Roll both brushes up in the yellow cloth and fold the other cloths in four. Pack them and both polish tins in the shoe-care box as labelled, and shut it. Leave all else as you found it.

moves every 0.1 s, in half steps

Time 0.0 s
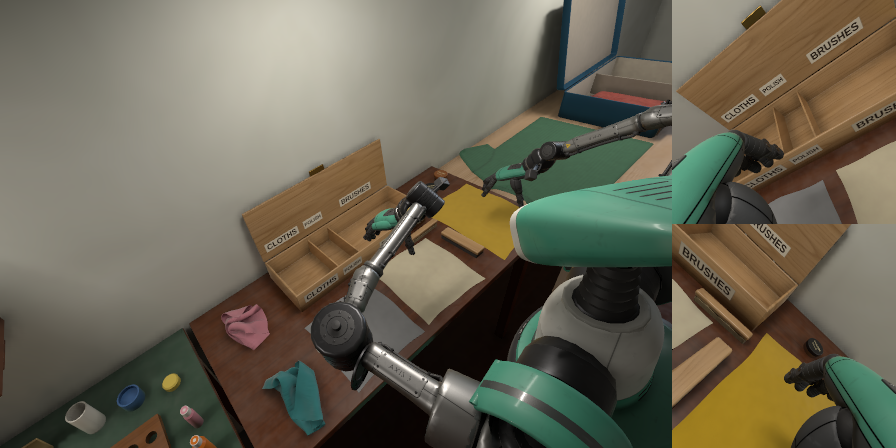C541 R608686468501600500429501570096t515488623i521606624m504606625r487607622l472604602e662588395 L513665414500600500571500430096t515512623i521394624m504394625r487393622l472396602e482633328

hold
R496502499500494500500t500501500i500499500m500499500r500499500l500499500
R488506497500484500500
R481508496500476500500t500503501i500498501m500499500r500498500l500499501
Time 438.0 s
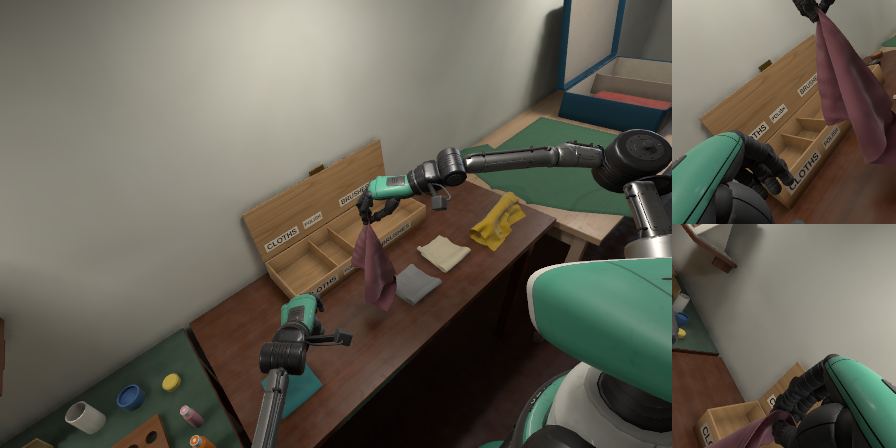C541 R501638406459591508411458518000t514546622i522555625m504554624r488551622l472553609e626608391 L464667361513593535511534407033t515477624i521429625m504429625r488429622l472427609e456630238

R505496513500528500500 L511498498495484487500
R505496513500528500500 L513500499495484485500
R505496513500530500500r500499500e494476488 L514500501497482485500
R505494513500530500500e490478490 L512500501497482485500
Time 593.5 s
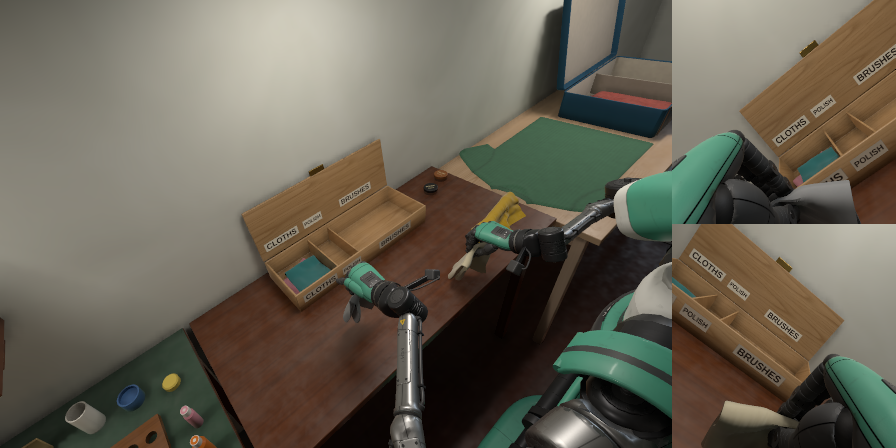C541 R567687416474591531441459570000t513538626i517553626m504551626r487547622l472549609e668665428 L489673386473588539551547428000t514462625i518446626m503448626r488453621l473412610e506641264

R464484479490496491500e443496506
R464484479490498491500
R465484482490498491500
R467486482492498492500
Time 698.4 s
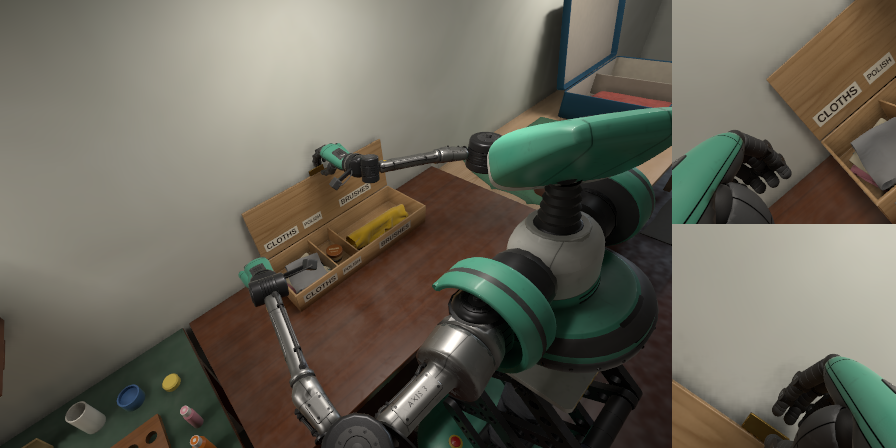C541 R467646487454571553453430553015t515533624i521563625m504563625r487563622l473565609e585636462 L430667391485595527547531417049t515486624i521421625m504421625r487421621l472418609e486634283

R498500502t500505499i500498500m500498499
R500498500t501508498i500496499m500498499
Rt501511497i500494498m500497499
Ri500496499
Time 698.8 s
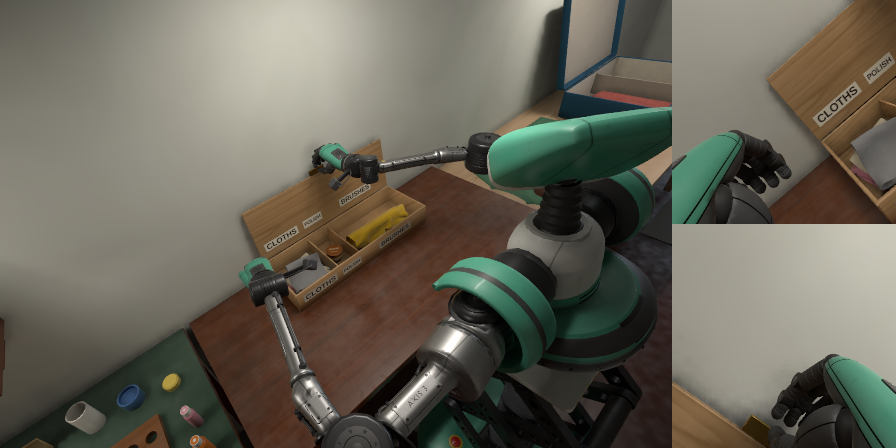C541 R466647487454571553453429553006t516539622i521560624m504561624r487563622l473565609e585636461 L430667391485595527547531417049t515486624i521421625m504421625r487421621l472418609e486634283

R497502503t499491503i500503502m500502502
R496504507500502500500t499488504i500505502m500503502
R493506511500504500500m500503501
R493506513t500495501
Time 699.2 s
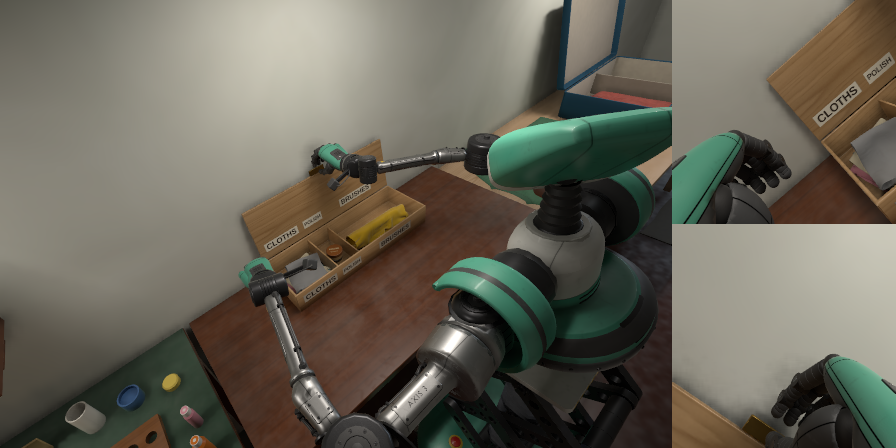C541 R465647488454571554454429554014t515533624i521562625m504562626r487563622l473565609e584637461 L430667391485595527547531417049t515486624i521421625m504421625r487421621l472418609e486634282

R491506512500504500500t500498500
R493506513
R493506511
R494508509
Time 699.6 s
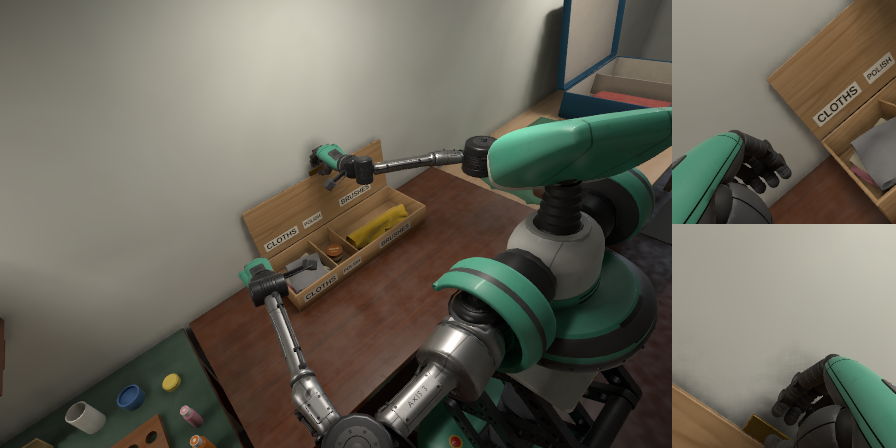C541 R464649491455571555455430555016t515531624i521562625m504563625r487563622l473565609e582637459 L430667391485595527547531417049t515486624i521421625m504421625r487421621l472418609e486634283

R495508505
R499510504500502502500
R500510502
R500510500
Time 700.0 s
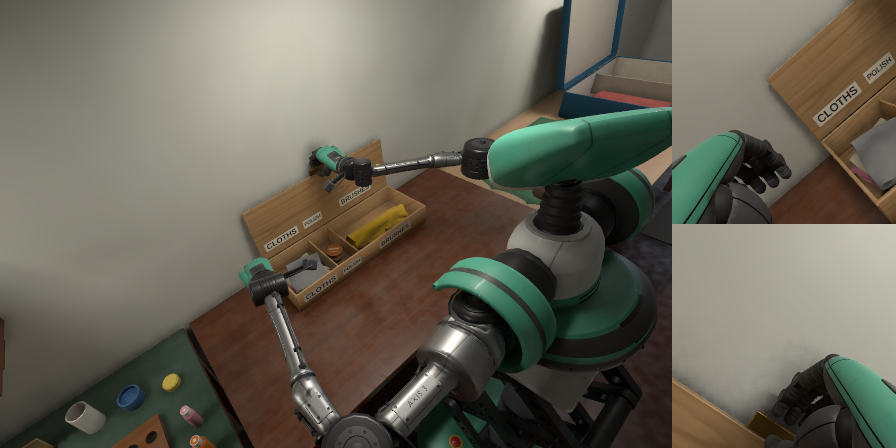C541 R463650492455571555456429555016t515531624i521562625m504563625r487563622l473565609e581639459 L430667391485595527547531417049t515486624i521421625m504421625r487421621l472418609e486634283

R500508500
R500506500
R500504500
hold
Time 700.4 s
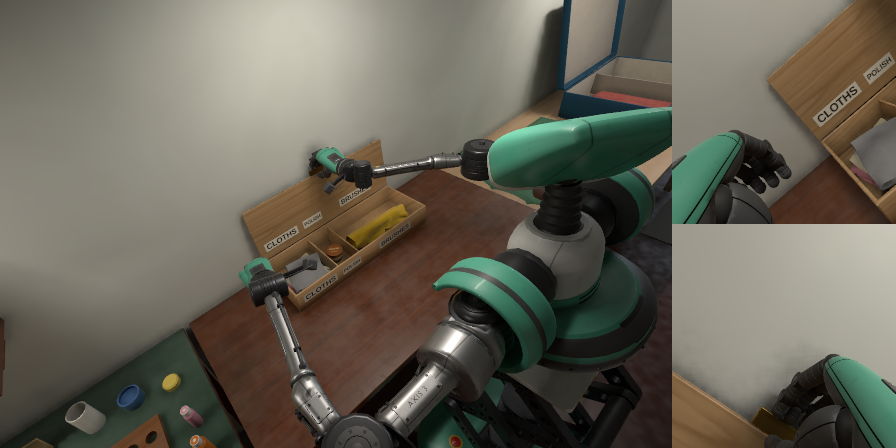C541 R463652492455571555456429555017t515531624i521562625m504563625r487563622l473565609e581639458 L430667391485595527547531417049t515486624i521421625m504421625r487421621l472418609e486634283

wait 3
R502502500
R502502498
R503502497m500498500
R505502495e503492503
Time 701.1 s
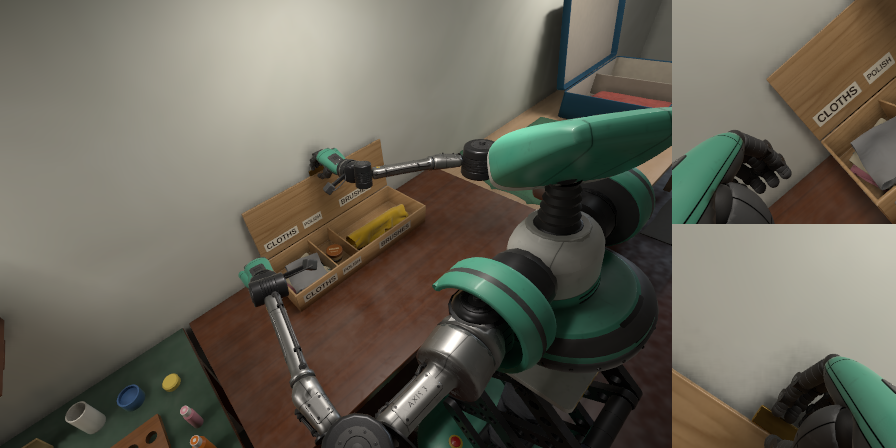C541 R463652491455571555456429555018t515531624i521563625m504565626r487563622l473565609e581640459 L430667391485595527547531417049t515486624i521421625m504421625r487421621l472418609e486634283

R506500493m500496499
R509500490
R511500486m500495498
R511496486m500499499
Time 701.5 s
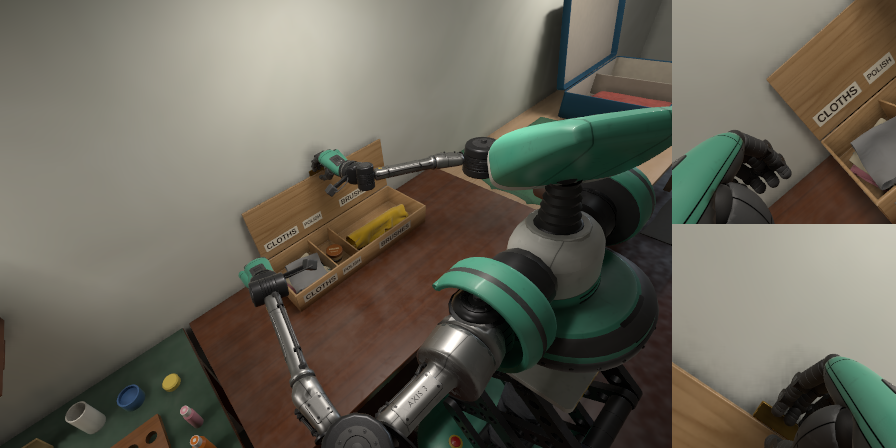C541 R465652489455571555456429555016t515531624i521563625m504561625r487563622l473565609e583639460 L430667391485595527547531417049t515486624i521421625m504421625r487421621l472418609e486634283

R513496487m500501500
R512496484
R512498484
R511498486
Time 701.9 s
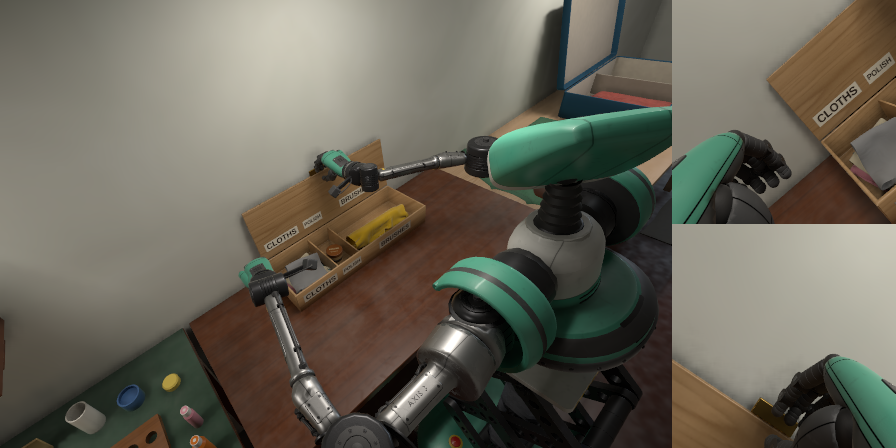C541 R467652486455571555456429555016t515531624i521563625m504562625r487563622l473565609e585639461 L430667391485595527547531417049t515486624i521421625m504421625r487421621l472418609e486634283

R513500487
R513500487
R512500484
R511500486
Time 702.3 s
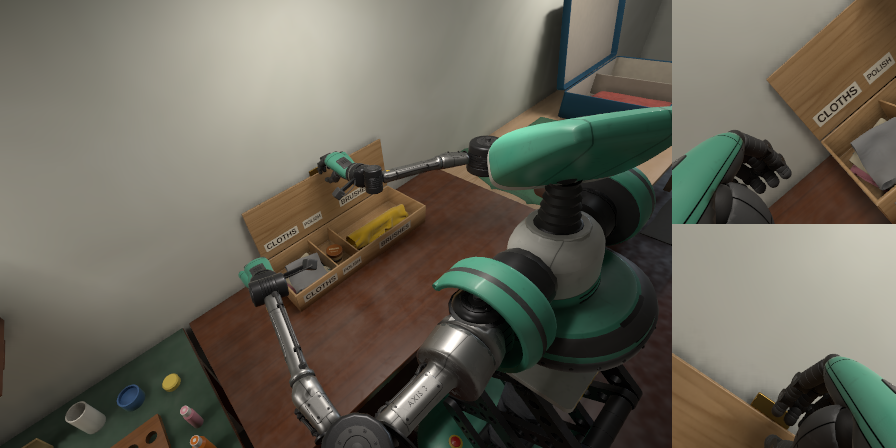C541 R470652484455571555456429555016t515531624i521563625m504562625r487563622l473565609e586639462 L430667391485595527547531417049t515486624i521421625m504421625r487421621l472418609e486634282

R511500486
R509500488
R506500491
R503500495
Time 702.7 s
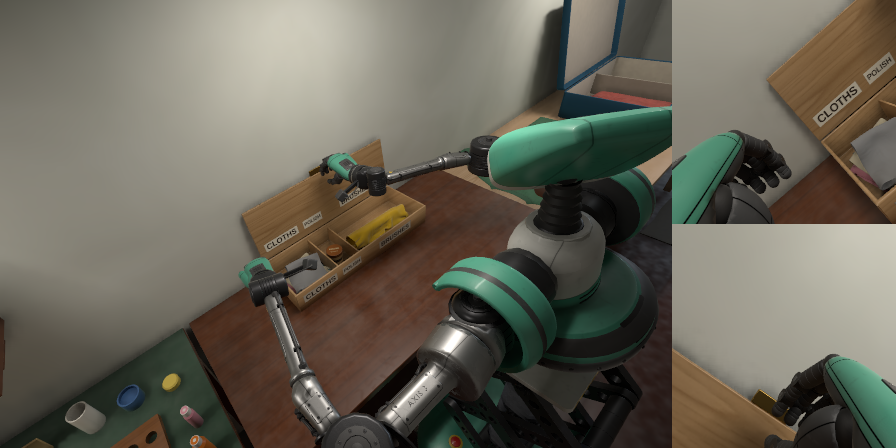C541 R472652481455571555456429555016t515531624i521563625m504562625r487563622l473565609e587640463 L430667391485595527547531417049t515486624i521421625m504421625r487421621l472418609e486634282

hold
hold
hold
R506500508t500499500i500501500m500501500r500501500l500501500
R512500517t500498500i500502500m500502500r500502500l500502500e514494509
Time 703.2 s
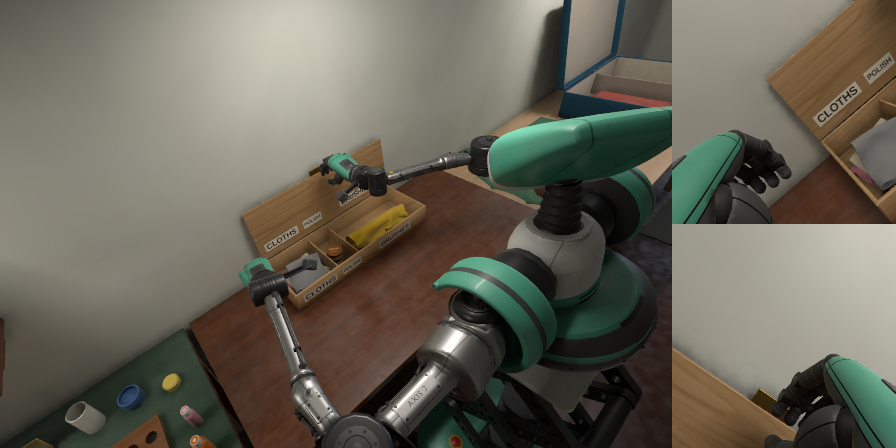C541 R472652481455571555456429555016t515531624i521563625m504562625r487563622l473565609e588640463 L430667391485595527547531417049t515486624i521421625m504421625r487421621l472418609e486634282

R518500529
R523498534t500498500i500502500m500502500r500502500l500502500
R525498536
R526498539t500498500i500501500m500502500r500502500l500502500
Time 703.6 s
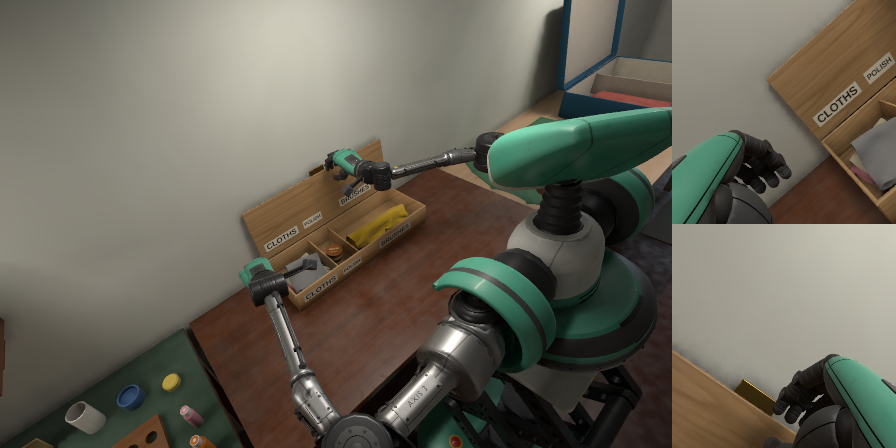C541 R476652488455571555456429555021t515529624i521565625m504565625r487565622l473567609e593640466 L430667391485595527547531417049t515486624i521421625m504421625r487421621l472418609e486634283

R524498540t500499500i500501500
R518500537t500499500
R511500531e515494507
R506500528
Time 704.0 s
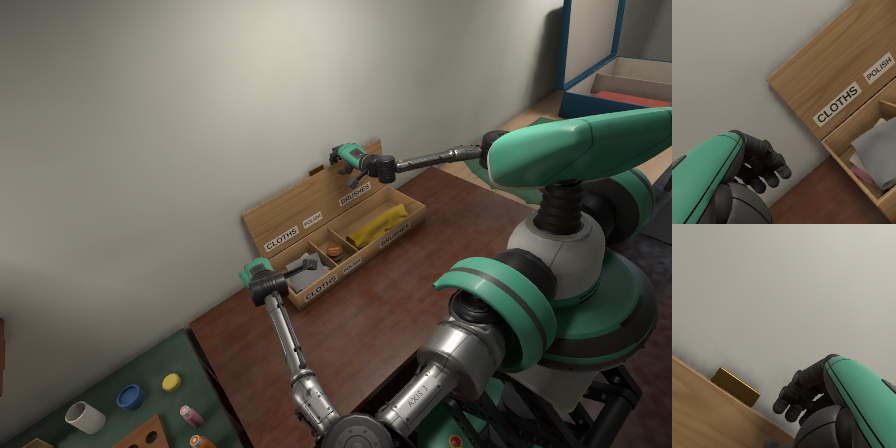C541 R480652495455571555456429555023t515528624i521566625m504566625r487567622l473569609e598640468 L430667391485595527547531417049t515486624i521421625m504421625r487421621l472418609e486634282

R497500524
R489504520
R485506519
R485508521
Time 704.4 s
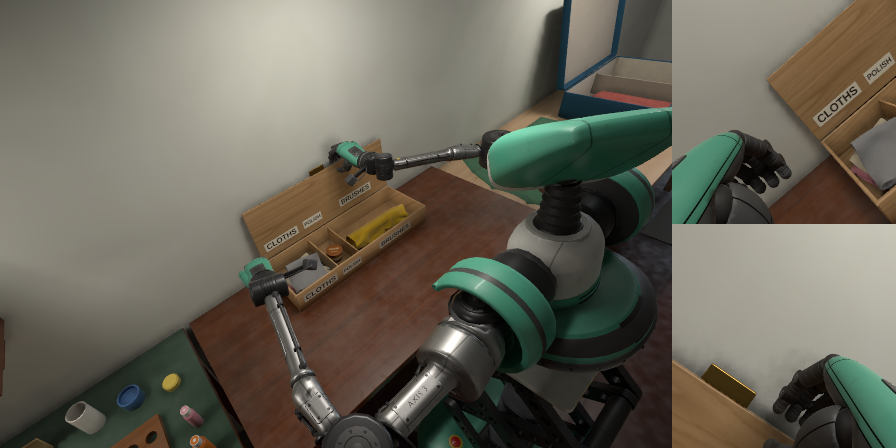C541 R479653499455571555456429555023t515528624i521566625m504566625r487567622l473569609e597640468 L430667391485595527547531417049t515486624i521421625m504421625r487421621l472418609e486634282

R487510520
R491510512
R494510507
R500508502
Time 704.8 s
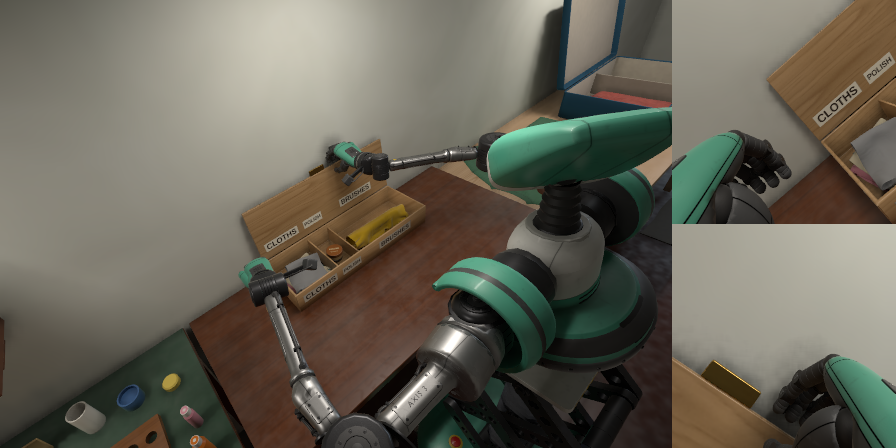C541 R476655503455571555456429555023t515528624i521566625m504565625r487567622l473569609e595641467 L430667391485595527547531417049t515486624i521421625m504421625r487421621l472418609e486634283

R500510502
R500512502m500501501
R500512502
R500510502
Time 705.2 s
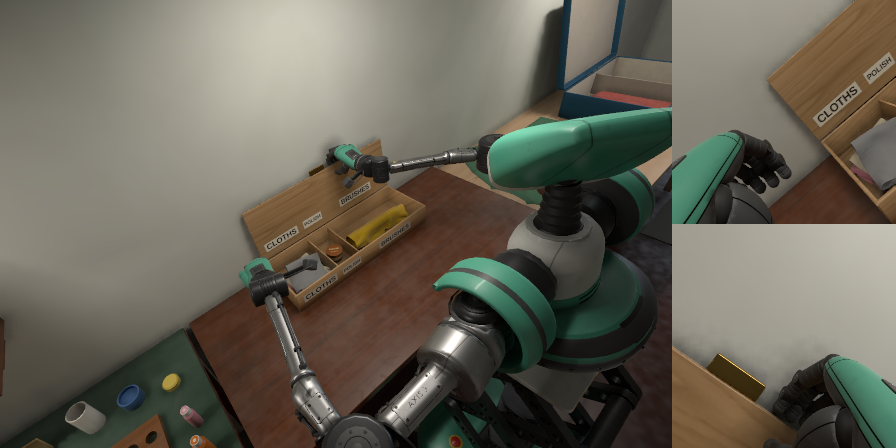C541 R476657503455571555456429555023t515528624i521566625m504565625r487567622l473569609e595642467 L430667391485595527547531417049t515486624i521421625m504421625r487421621l472418609e486634282

R500506502m500502500
R500506502
hold
R499504504
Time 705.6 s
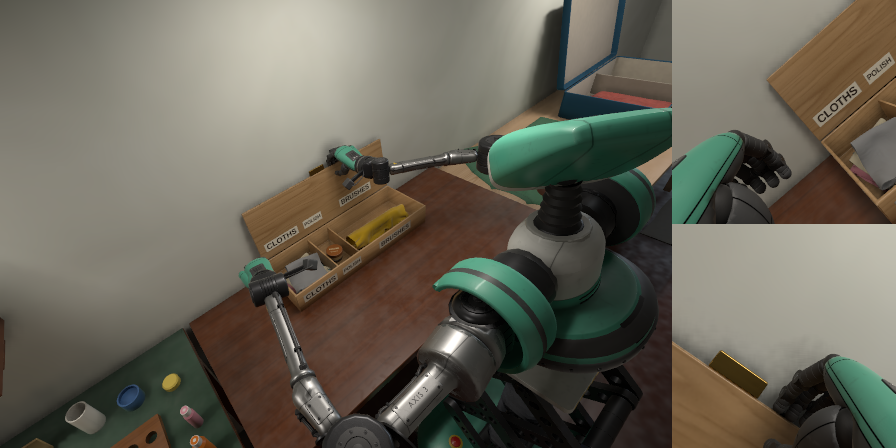C541 R476658503455570555456429555024t515528624i521567625m504566625r487567622l473569609e595642467 L430667390485595527547531417049t515486624i521421625m504421625r487421621l472418609e486634283

Rm500501501
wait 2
R500504502
R502504498
R505504495
R508502494
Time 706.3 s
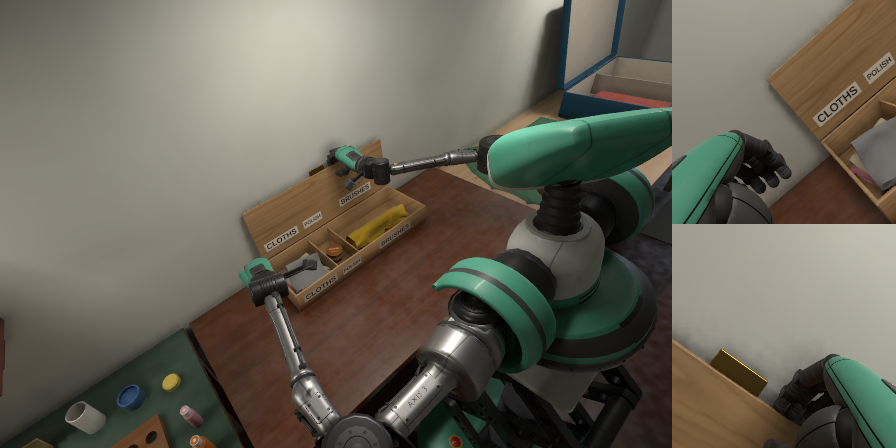C541 R477658502455570555456429555025t515528624i521568626m504568626r487567622l473569609e595643467 L430667391485595527547531417049t515486624i521421625m504421625r487421621l472418609e486634283

R509502490e505494503
R509502488i500497499m500498499
R509502488m500497499
R511504488500500498500i500496499
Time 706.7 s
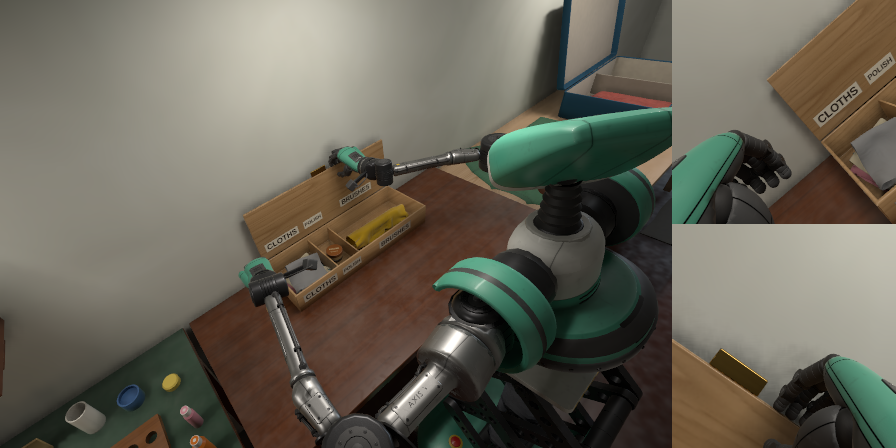C541 R478658500455570555456429555025t515527624i521568625m504569626r487567622l473569609e597642468 L430667391485595527547531417049t515486624i521421625m504421625r487421621l472418609e486634283

R511504486m500497499
R511504486m500496499
R512504484i500496500
R514506485
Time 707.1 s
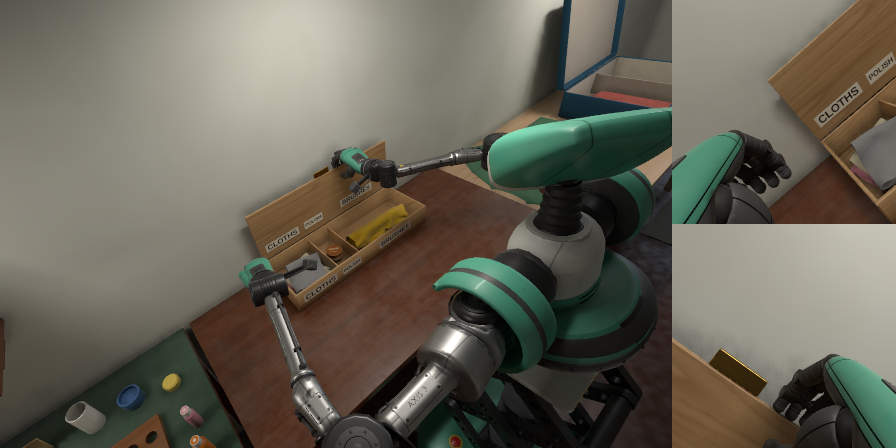C541 R481658497455570555456429554024t515527624i521567626m504567625r487567622l473569609e599642468 L430667391485595527547531417049t515486624i521421625m504421625r487421621l472418609e486634283

R514506485m500496499
R511506486i500496499
R511506488
R511506488
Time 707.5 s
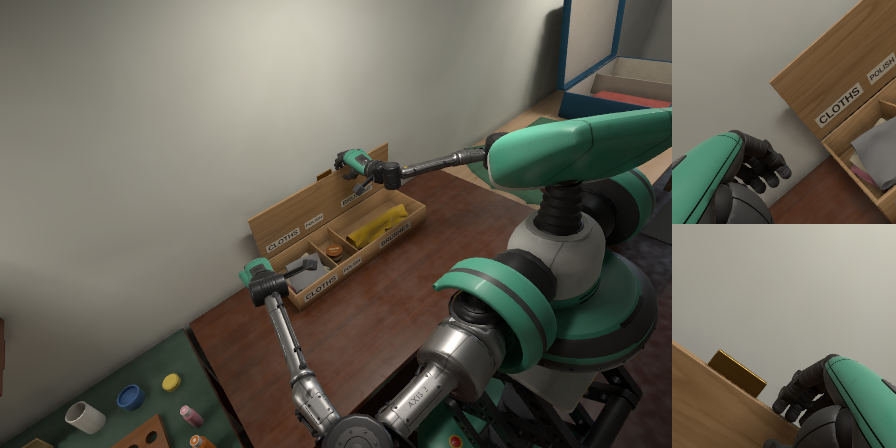C541 R483658494455570555456429554023t515527624i521565625m504566625r487567622l473569609e600643469 L430667390485595527547531417049t515486624i521421625m504421625r487421621l472418609e486634283

R509506490
R508506494i499498500
R505506497m499498500
hold
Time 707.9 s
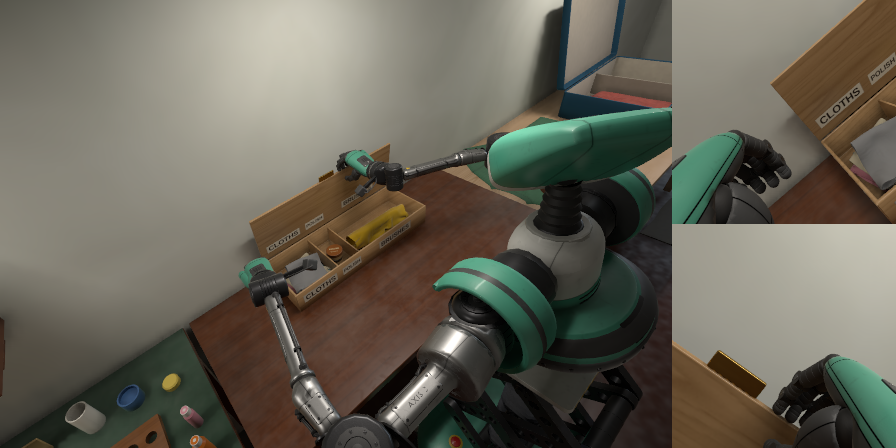C541 R485658492455570555456429554023t515527624i521565626m504565625r487567622l473569609e602643470 L430667390485595527547531417049t515486624i521421625m504421625r487421621l472418609e486634283

Ri500499499
Rm500499500
hold
R499500504i500499500m501499500
R499494504t500501500i500501500r500498500l500498500e500488500
R497490505497500497500i500500501r500499500l500499500
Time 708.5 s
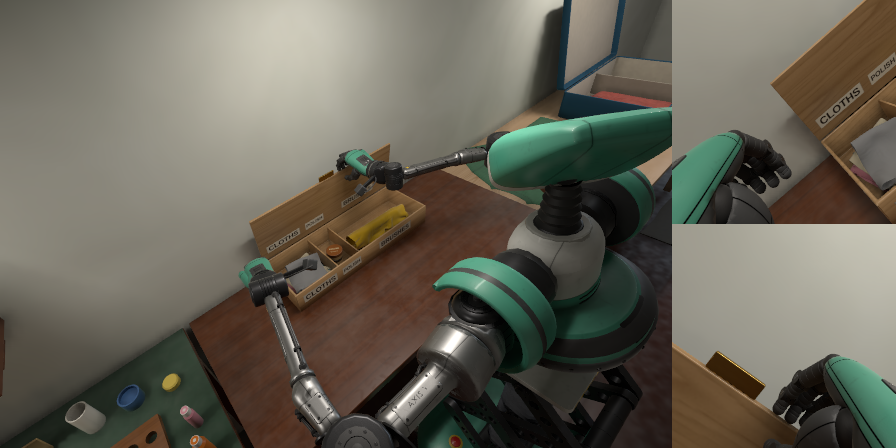C541 R485657493456571555455429555022t515527624i521565625m504565625r487566622l473568609e601642470 L430667391485595527547531417049t515486624i521421625m504421625r487421621l472418609e486634282

R497488505i500501500r500498500l500498500
R495490505495500497500i500499500r500500499l500500501
R494494507493500496500r500499500l500499500
R492498508491500494500t500501500l500501500
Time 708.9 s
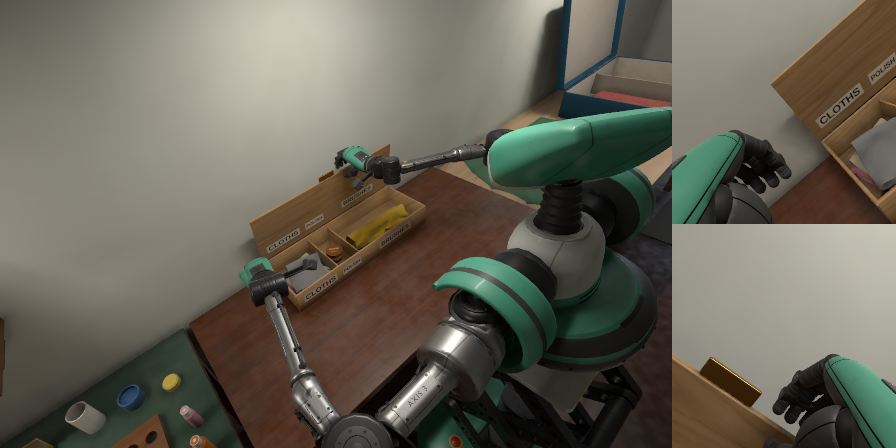C541 R483656494458574552453433558021t515528624i521565625m504564625r487565621l473567609e600640469 L430667391485595527547531417049t515486624i521421625m504421625r487421621l472418609e486634283

R491500510490500491500l500500499
R491500510488500489500t500504499i500499500m500499500
R494500507488500491500t500501500l500499500
R497502503488500491500t500504499
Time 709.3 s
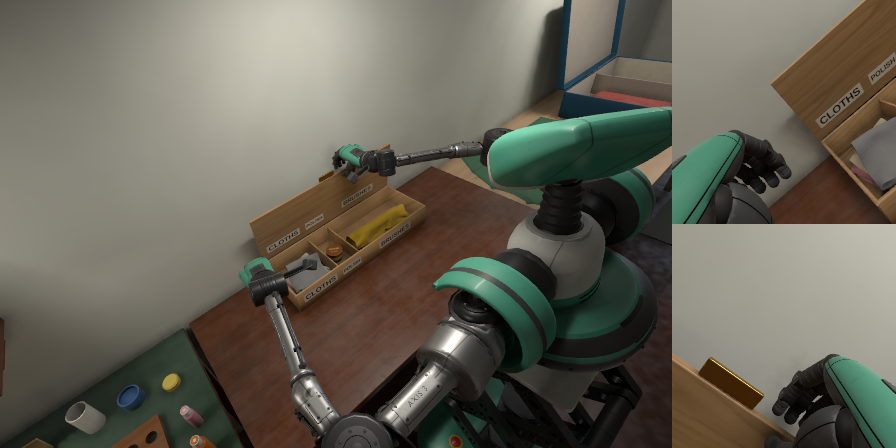C541 R482656496463581546449441563018t515530624i521564625m504564625r487565622l472567609e598639468 L430667391485595527547531417049t515486624i521421625m504421625r487421621l472418609e486634282

R500504502488500491500t500499500i500501500r500499500l500499500
R499508504488500489500i500500501
R497508503488500489500i500501500l500499500
R498508502492500492500t500504500i500498500m500499500
